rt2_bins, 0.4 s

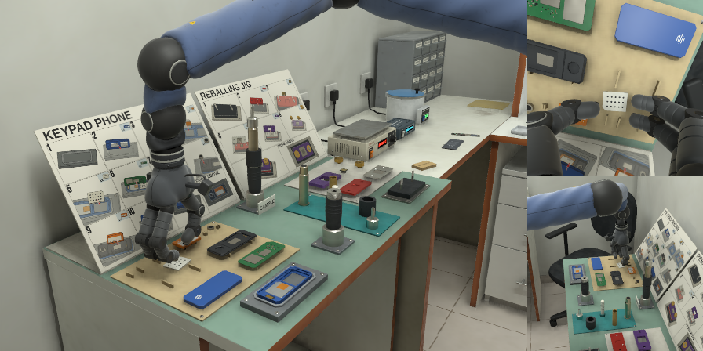R 808 -57 34, 0 -1 -100, 1 100 -1, 42, tips 0 -33 159, 15 32 161, -15 32 161. Camera 268 653 508, 41 -84 -35, -90 -43 -3

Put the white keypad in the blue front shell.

0 129 127 109 128 128 128 185 128 128 128 128 128 128 128 128 128
